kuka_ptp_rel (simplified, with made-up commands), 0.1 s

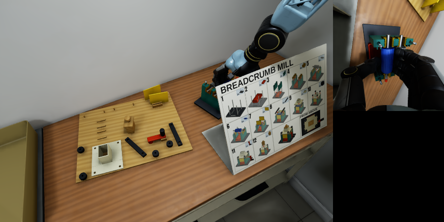R joints 39 41 23 122 -57 1 19, 673 -155 116, 39 10 -92, 89 23 40, 34, tips 0 -33 175, 30 23 177, 0 24 177, -30 24 177. Torso joints 625. Base. Camera 220 311 653, 62 -25 -74, -45 -89 -8

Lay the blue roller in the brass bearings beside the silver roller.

PTP_REL {A1 0.00, A2 0.06, A3 0.03, A4 -0.07, A5 0.00, A6 0.06, A7 0.00}
GRIP(51.3)
SET_middle({middle_x 0.0, middle_y 2.3, middle_z -0.1})
SET_ring({ring_x 0.0, ring_y 2.2, ring_z -0.2})
